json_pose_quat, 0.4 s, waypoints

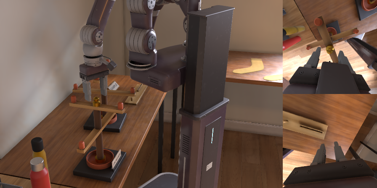R 448 -230 103, 0 -1 -100, 85 -52 1, 30. L 10 475 323, -1 1 -100, -5 -100 -1, 60. Base. Camera -903 1137 856, 64 -63 -43, -70 -71 -1
{"right": {"position": [0.448, -0.230, 0.103], "rotation": [0.003, 0.872, 0.489, 0.001], "gripper": 0.030}, "left": {"position": [0.010, 0.475, 0.323], "rotation": [0.003, -1.000, 0.025, 0.004], "gripper": 0.060}, "base": [0.000, 0.000, 0.000]}

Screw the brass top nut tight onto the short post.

{"right": {"position": [0.448, -0.231, 0.103]}, "left": {"position": [0.048, 0.448, 0.402], "rotation": [0.002, -1.000, 0.025, 0.004]}}
